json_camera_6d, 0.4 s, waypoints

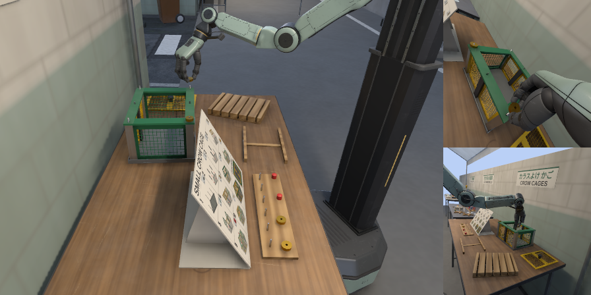R -139 -308 1382, -2 84 54, -80 31 -51, 19, tips 19 36 148, 31 75 150, 7 73 149, -13 52 67. Base. Camera 737, 3 -84 -55
{"arm": {"position": [-0.139, -0.308, 1.382], "rotation": [0.594, 0.446, -0.669, -0.804, 0.308, -0.509], "gripper": 0.019, "thumb": [0.019, 0.036, 0.148], "index": [0.031, 0.075, 0.150], "middle": [0.007, 0.073, 0.149], "ring": [-0.013, 0.052, 0.067]}, "base": [0.000, 0.000, 0.000]}

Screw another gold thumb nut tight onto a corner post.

{"arm": {"position": [-0.142, -0.306, 1.387], "rotation": [0.596, 0.451, -0.665, -0.803, 0.308, -0.511], "gripper": 0.005, "thumb": [0.021, 0.053, 0.143], "index": [0.029, 0.065, 0.147], "middle": [0.008, 0.066, 0.147], "ring": [-0.013, 0.051, 0.067]}, "base": [0.000, 0.000, 0.000]}
